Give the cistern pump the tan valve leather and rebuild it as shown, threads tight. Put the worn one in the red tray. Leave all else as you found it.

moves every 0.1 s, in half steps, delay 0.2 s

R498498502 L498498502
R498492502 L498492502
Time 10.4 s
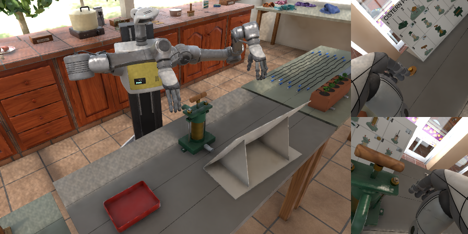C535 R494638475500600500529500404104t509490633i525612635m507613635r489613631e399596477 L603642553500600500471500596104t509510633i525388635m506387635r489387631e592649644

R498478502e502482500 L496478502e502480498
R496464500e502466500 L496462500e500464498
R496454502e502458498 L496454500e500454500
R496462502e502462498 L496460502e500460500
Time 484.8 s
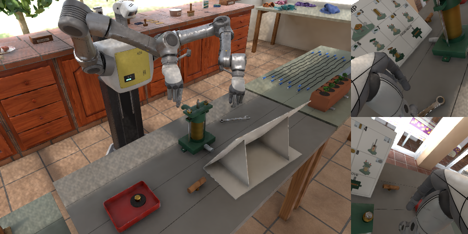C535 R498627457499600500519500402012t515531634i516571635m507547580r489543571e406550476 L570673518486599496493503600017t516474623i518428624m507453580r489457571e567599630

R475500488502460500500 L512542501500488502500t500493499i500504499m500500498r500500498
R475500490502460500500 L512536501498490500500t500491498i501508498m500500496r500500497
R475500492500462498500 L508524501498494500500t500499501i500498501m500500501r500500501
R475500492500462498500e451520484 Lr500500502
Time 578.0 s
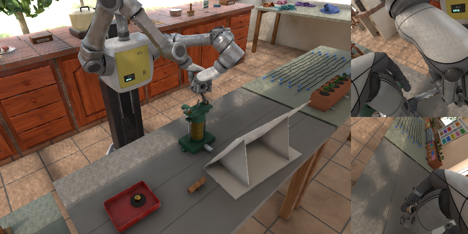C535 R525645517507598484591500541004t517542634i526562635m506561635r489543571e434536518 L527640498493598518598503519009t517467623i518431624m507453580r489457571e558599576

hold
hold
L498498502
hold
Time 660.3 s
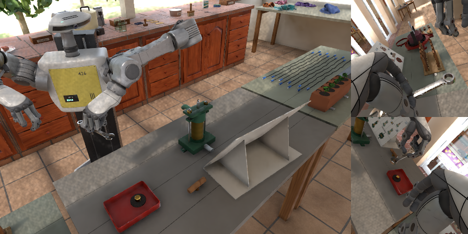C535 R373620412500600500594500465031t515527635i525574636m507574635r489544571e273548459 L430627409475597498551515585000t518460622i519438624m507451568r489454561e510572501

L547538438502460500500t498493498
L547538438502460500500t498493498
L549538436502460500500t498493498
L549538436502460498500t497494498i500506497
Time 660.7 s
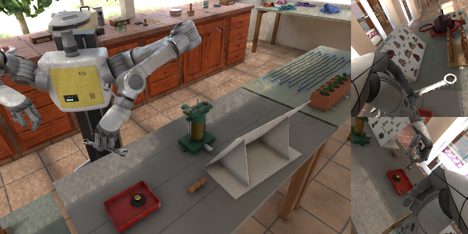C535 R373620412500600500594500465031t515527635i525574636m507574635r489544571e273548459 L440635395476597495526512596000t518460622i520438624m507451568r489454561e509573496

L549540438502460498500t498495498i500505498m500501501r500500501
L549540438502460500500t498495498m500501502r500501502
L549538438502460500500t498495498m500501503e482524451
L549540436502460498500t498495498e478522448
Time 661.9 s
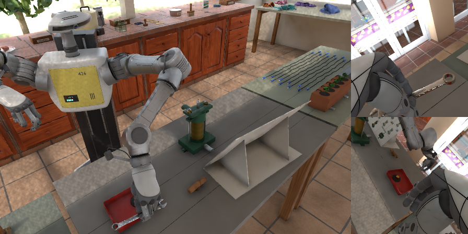C535 R373620412500600500594500465031t515527635i525574636m507574635r489544571e273548459 L472665353484598486447504585000t518460622i519438624m507452570r489454563e496591466

L551568432500470498500t498493498e432580429
L551570432500470498500t498493498e418592430
L538568447500476498500t498493497
L520566472500486498500t498493497
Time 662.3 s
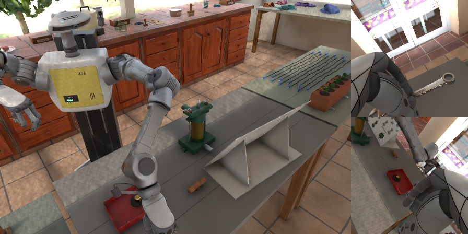C535 R373620412500600500594500465031t515527635i525574636m507574635r489544571e273548459 L483680338487598485431502572000t518460623i519438624m507452568r489453561e485604453

L509554491498494496500t498493497
L504538500t498493497
L500520502t498493497
Lt498493498
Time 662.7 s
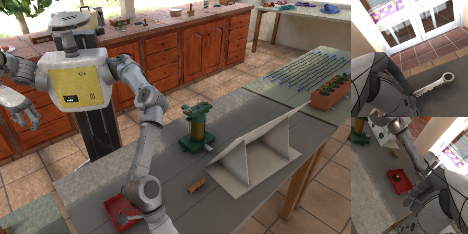C535 R373620412500600500594500465031t515527635i525574636m507574635r489544571e273548459 L487692332490598484425503566000t518460622i519438624m507452568r489453560e474619445

Lt497494498i501506498
Lt498495498i501505498m500500501r500501501
Lt498495498m500500502r500501502
L498500504500498500500t499498499i500502499m500500501r500500501
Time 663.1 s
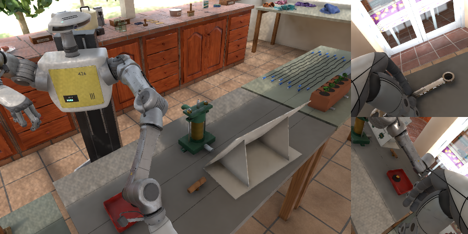C535 R373620412500600500594500465031t515527635i525574636m507574635r489544571e273548459 L487694332490598483424504565000t518460622i519438624m507452568r489453560e473621445

Lt500500501i499500500m500500499r500499499
Lt500501500i500499500
L498500504500502500500
Lt500502500i500498500
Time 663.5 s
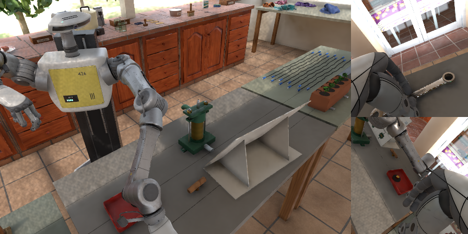C535 R373620412500600500594500465031t515527635i525574636m507574635r489544571e273548459 L487694332490598483424504565000t518461623i519438624m507452569r489453561e473621445

Lt500502500i500498500
L498480504t499506500i499494500m500500501r500501501
L498452504t499508500i499490500m500501506r500502505
L493432517500508500500i499492500m500502508r500503507e521448510
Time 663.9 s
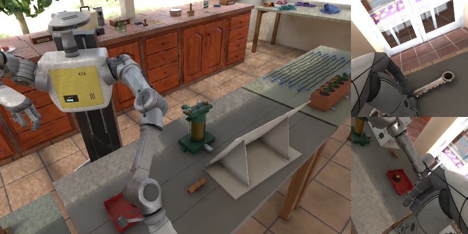C535 R373620412500600500594500465031t515527635i525574636m507574635r489544571e273548459 L487694332490598483424504565003t517463623i519435624m507452568r489453560e473622445

L481434538502522498500i499497500m500501508r500503507
L474436554502534496500m500500506r500501505
L469442563502540496500i500501500r500500504
L469444563502542496500m500500502
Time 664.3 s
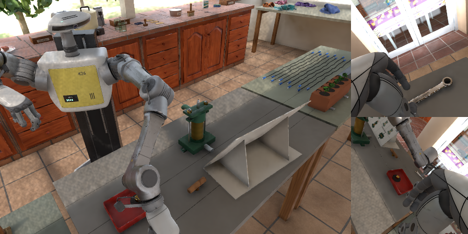C535 R373620412500600500594500465031t515527635i525574636m507574635r489544571e273548459 L485682336490598484431505572013t516470623i518427624m507453577r489457568e480611448

L467444563502540496500e544444551
L467444561502540498500m500500501
L465444563504542498500
L467444563504542496500
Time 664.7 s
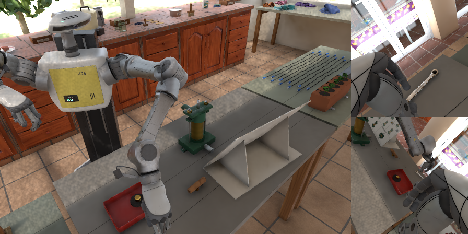C535 R373620412500600500594500465031t515527635i525574636m507574635r489544571e273548459 L478671348491599487454507589014t516470623i518428624m507453579r489456571e493598460

L467442563502542496500
L467444561502542496500
L465444561504542496500e513456543
L465444561504540496500e509456539
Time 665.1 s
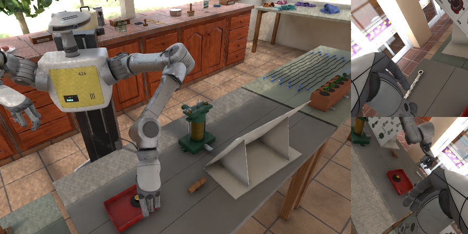C535 R373620412500600500594500466031t515527635i525574636m507574635r489544571e273548459 L472660361491599491482508598014t516470623i518428624m507453580r489456571e500589471

L465444561504540496500
L467444563504542496500
L467444563504542496500
L465442561502542496500
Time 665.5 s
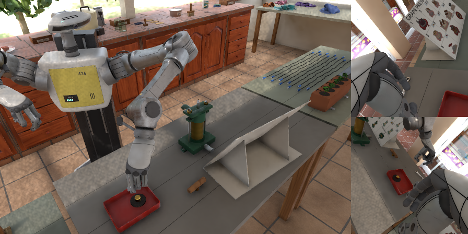C535 R373620412500600500594500465031t515527635i525574636m507574635r489544571e273548459 L465649373493600494511506599014t516470623i518428624m507453580r489456571e504580481

L465442561502542496500
L465444561504540496500
L465444563504540496500
L465444563504542496500e502486520
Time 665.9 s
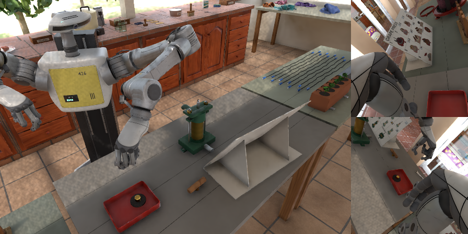C535 R373620412500600500594500465031t515527635i525574636m507574635r489544571e273548459 L459637386495600496539505592014t516470623i518428624m507453580r489456571e507576490

L465444561504542496500
L465442561504542496500
L465444561504540496500
L473456546502530496500
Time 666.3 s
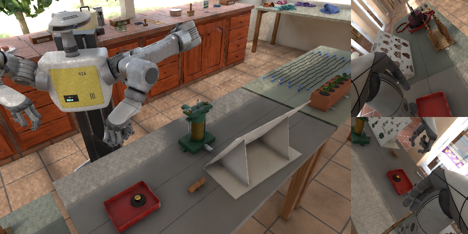C535 R373620412500600500594500465031t515527635i525574636m507574635r489544571e273548459 L452626398498600499564502577014t516470623i518428624m507453580r489456571e508573496

L486476523502516498500
hold
hold
hold
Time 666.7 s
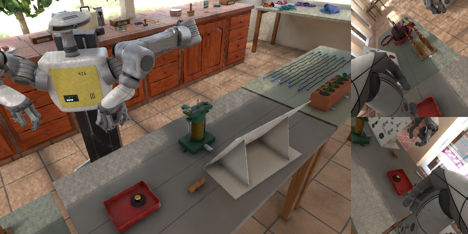C535 R373619412500600500594500465031t515527635i525574636m507574635r489544571e273548459 L448619406501600499576500565014t516470623i518428624m507453580r489456571e509572499

B499503504
B495511513
B489522526
B483534539
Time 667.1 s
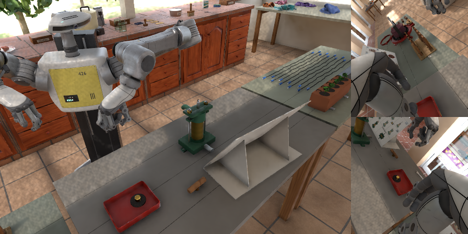C535 R374620412500600500594500466031t515527635i525574636m507574635r489544571e274548459 L450620406501600500576500565014t516470623i518428624m507453580r489456571e509572499

B478543551
B474551561
B471556568
B468559572
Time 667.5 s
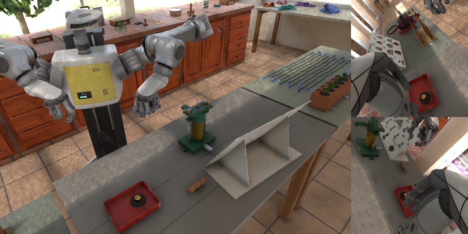C535 R403620424500600500598500478031t515527635i525574636m507574635r489544571e294548458 L479620428500600500567500574014t516470623i518428624m507453580r489456571e524572522

B468559573
B469558571
B471555566
B474549559
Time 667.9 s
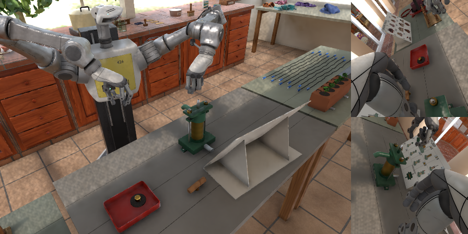C535 R448619451500600500600500498031t515527635i525574636m507574635r489544571e333548462 L521620470500600500551500586014t516470623i518428624m507453580r489456571e546572571

B479541550
B485531538
B490520524
B495509511
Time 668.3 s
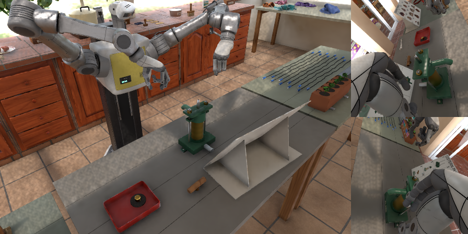C535 R478619479500600499599501514031t515527635i525574636m507574635r489544571e365548472 L548620510500600500536500593014t516470623i518428624m507453580r489456571e556572615

hold
hold
hold
hold
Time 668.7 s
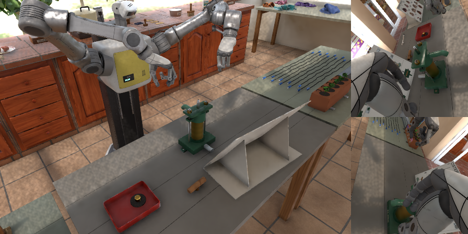C535 R483620484500600500599500517031t515527635i525574636m507574635r489544571e373549475 L551620516500600500534500594014t516470623i518428624m507453580r489456571e557572627

hold
hold
hold
hold
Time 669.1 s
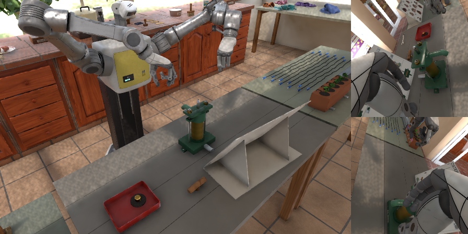C535 R483619484500600500599500517031t515527635i525574636m507574635r489544571e373548475 L552620517500600500534500594014t516470623i518428624m507453580r489456571e557572627

hold
hold
R508512477500508500500t500498500i500502500m500502500 L498518504
R518526450500518500500t499495500i500506500m500506500 L500536506
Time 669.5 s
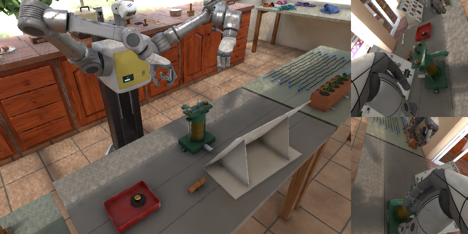C535 R483620484500600500599500517031t515527635i525574636m507574635r489544571e373548475 L551620517500600500534500594014t516470623i518428624m507453580r489456571e557572627

R531542427500528500500e542498497 L502546506
R536548415500532500500e552494502 L502542504
R537552409498534498500e560498499 L500524504
R535552409498534498500e557518482
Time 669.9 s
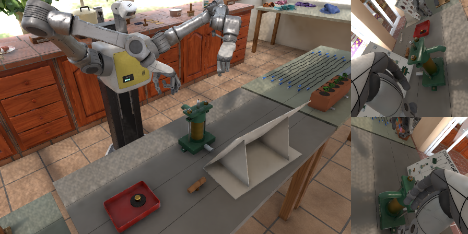C535 R488626473499600500600501503040t514523635i525579636m507579635r489544571e377548474 L552627517500600500534500594014t516470623i518428624m507453580r489456571e558575628

R533556411498534498500e549542462
R533560411498532498500e544560450
R533564411498532498500e544568450
R535564413498532498500e547568456
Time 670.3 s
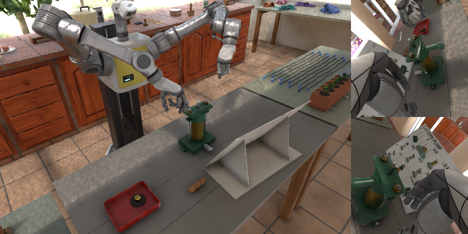C535 R495637455499600500598501480041t514522635i525580636m507580635r489544571e388552470 L552629518500600500534500594014t516470623i518428624m507453580r489456571e559575628

R534566415498532498500
R534566415498532498500
R534566417498532498500
R534566415498532498500e567558483
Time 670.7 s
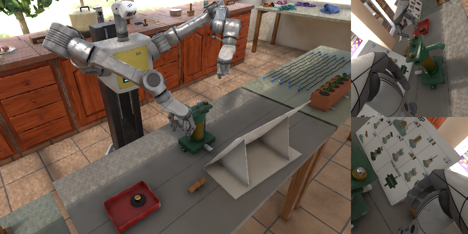C535 R502651437499600500591501459041t514522635i525580636m507580635r489544571e397565462 L552629518500600500534500594014t516470623i518428624m507453580r489456571e559576628

R534566415498532498500
R536566415498532498500e561584479
R536566415498532498500
R532564417498530498500 L496498500
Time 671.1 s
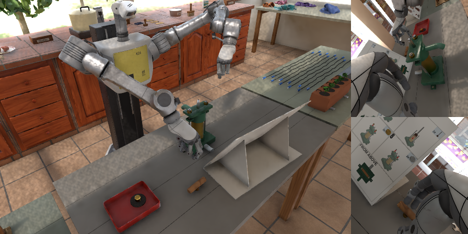C535 R510665419499600501580502439041t514522635i525580636m507580635r489544571e410576458 L552629518500600500534500594014t516470623i518428624m507453580r489456571e559575628

R525556436496524498500
R517544455496518498500
R508524475
R501508492498504498500
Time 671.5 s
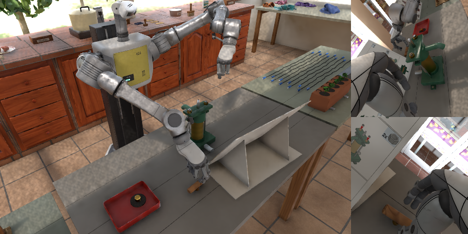C535 R516678404499600501567501426041t514522635i525580636m507580635r489544571e421592456 L552629518500600500534500594014t516470623i518428624m507453580r489456571e559575628

hold
hold
R494514500500498498500
R492532503500496498500
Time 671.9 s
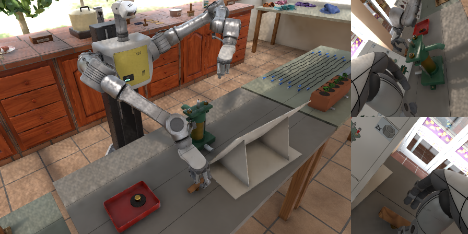C535 R517680402499600500565500424041t514522635i525580636m507580635r489544571e424596456 L552629518500600500534500594014t516470623i518428624m507453580r489456571e559575628

R494540502500496498500
R496532500e512522501
R496518502e512516501
hold
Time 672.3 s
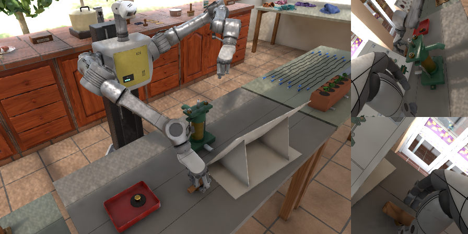C535 R516686402500600500566500425041t514522635i525580636m507580635r489544571e423599455 L552629518500600500534500594014t516470623i518428624m507453580r489456571e559575628

hold
hold
R498498500t501505500i500498500m500498500
R498498500500498500500t501508500i500494500m500495500
R498498502500500500500m500495500
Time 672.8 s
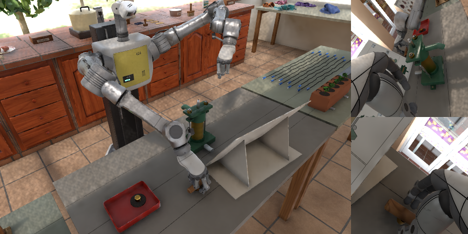C535 R516688402500600500567500425041t514522635i525580636m507580635r489544571e424600455 L552629518500600500534500594014t516470623i518428624m507453580r489456571e559576628

R496498502500502500500t501506500i500494500m500495500
Rt501505500i500494500m500495500
R496498502498498500500t501504500i500494500m500495500
R498498500498500500500t501505500i500494500m500495500
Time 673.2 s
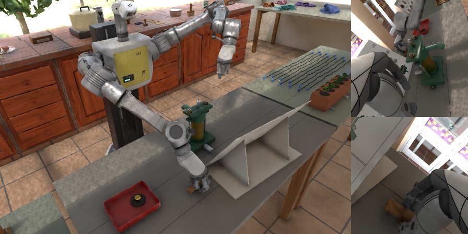C535 R516688402500600500566500425028t515530635i525574636m507575635r489544571e424600455 L552629518500600500534500594014t516470623i518428624m507453580r489456571e559576628

R498498500500502500500t500502500i500494500m500495500
Rt500500499i500499500m500495500
R496498502500498500500t501506498i500497499m500498499
Rt502514496i499495498m500497498r500500497
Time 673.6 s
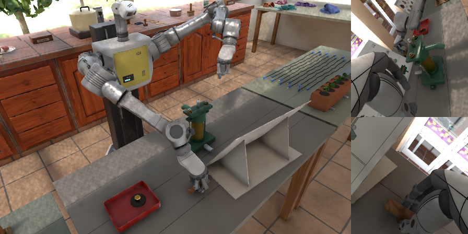C535 R516687402500600499566500425020t516533635i526568636m507569636r489544571e424600455 L552629518500600500534500594014t516470623i518428624m507453580r489456571e559576628

R496498502500502498500t502520494i499491497m499495497
R496498502500502498500t502520494m499493497r500500497
R496498502500498500500t502518495i498490497m499492497r500500497
Rt502518495r500500497
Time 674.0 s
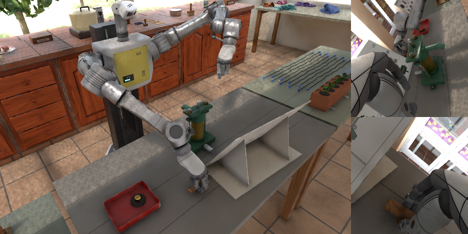C535 R516688402500600500566499425017t516534634i526567636m507568635r489544569e424600455 L552629518500600500534500594014t516470623i518428624m507453580r489456571e559576628

R498498502500500500500t502517495r500500497
R498496500t502518494r500501497
R498490502t501518494r500501497
R496470504t501518494r500501497
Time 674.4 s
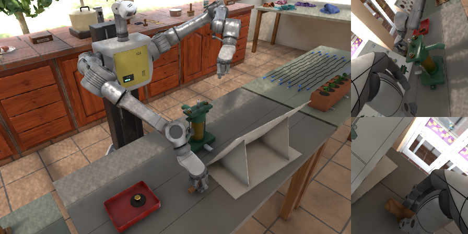C535 R516688402500600500567499426017t516535634i525567636m506568635r489544566e424600455 L552629518500600500534500594014t516470623i518428624m507453580r489456571e559576628

R496450506t501517495r500501497
R498424520t501517495e495454508
R501408536500498500500t501517494r500501498e491438515
R500400550t501518494e487432517
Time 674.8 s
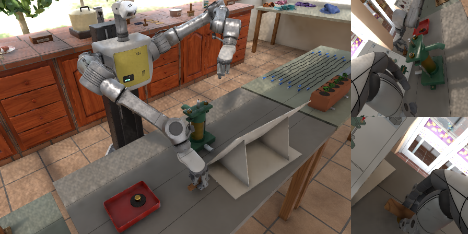C535 R516683402500600499567499425017t516535634i525567636m506568635r489545562e423597455 L552629518500600500534500594014t516470623i518428624m507453580r489456571e559576628

R501402560500496500500t501518494e485434519
R501408570502496500500t501517495
R502418580502496502500t501517495
R503424588502496502500t501517495
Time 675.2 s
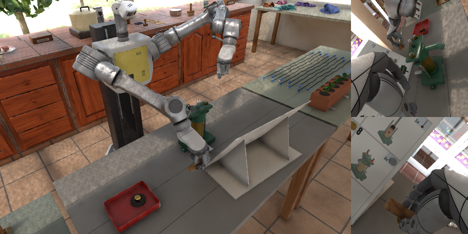C535 R517664411501600499568499426017t516535634i525567636m506568635r489546560e419582459 L552629518500600500534500594014t516470623i518428624m507453580r489456571e559575628

R503428592500494500500t501518494m500493497
R503428594500494500500t501518494e494446531
R501428594502494502500t501518494e499446534
R503428594502494502500t500517494e501450536
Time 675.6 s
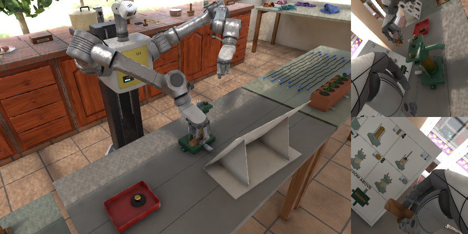C535 R518648429501600499570499429017t516535634i525567636m506568635r489546560e415570463 L552629518500600500534500594014t516470623i518428624m507453580r489456571e559576628

R503430592t500517494e501456534
R503430592500496502500t500517495e503456536
R503432592500494502500t500517495e503458538
R503440596502494500500t500517495e505462538
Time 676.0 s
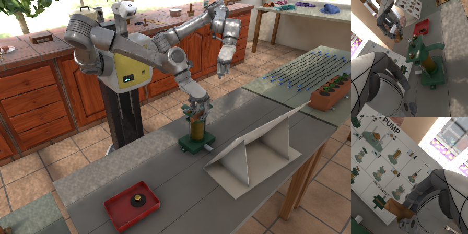C535 R520633447501600499572499431017t516535634i525567636m507568635r489546560e413559471 L552629518500600500534500594014t516470623i518428624m507453580r489456571e559576628

R503456592502494500500t500518494e509470533
R501484568t500518494
R499508536t500518494
R497512514t500517494
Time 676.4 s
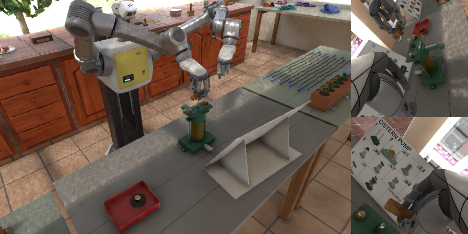C535 R521622467501600499575499434017t516535634i525567636m507568635r489546560e413550478 L552629518500600500534500594014t516470623i518428624m507453580r489456571e559575628

Rt500517494
Rt500517494
Rt500517495
Rt500517495
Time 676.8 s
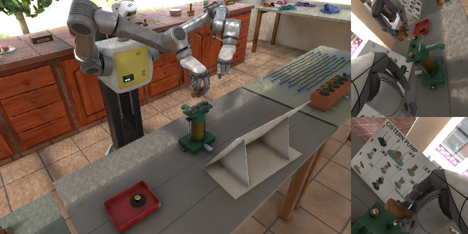C535 R521623471501600500575499434017t516535634i525567636m507568635r489546560e414549479 L552629518500600500534500594014t516470623i518428624m507453580r489456571e559575628

Rt500517495
Rt500517495
Rt500517495
R496498498t500517495
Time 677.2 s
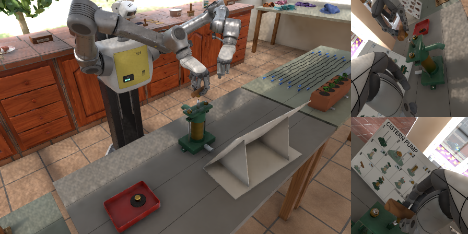C535 R521623472501600500576499434017t516535634i525567636m507568635r489546560e414549479 L552629518500600500534500594014t516470623i518428624m507453580r489456571e559575628

Rt500517495
Rt500517494
Rt499517494
R496504500t499517495
R496512502500500496500t499517495
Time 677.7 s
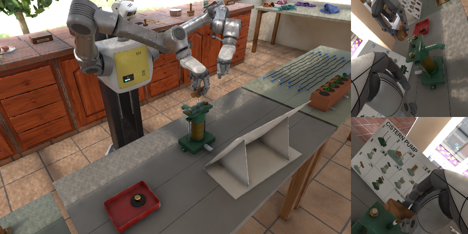C535 R521623471501600500576499434017t516535634i525567636m507568635r489546560e414549479 L552629518500600500534500594014t516470623i518428624m507453580r489456571e559575628

R496518502500502496500t499517495
R494518500500502496500t499517495
R496518500t499517495
R496518500t499517495
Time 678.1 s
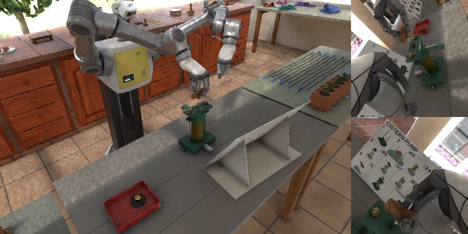C535 R521625471502600500575498434017t516535634i525567636m507568635r489546560e414550479 L552629518500600500534500594014t516470623i518428624m507453580r489456571e559575628

R496514500t499517495
Rt499517495
R496502500t499518495m500494498
Rt499518495
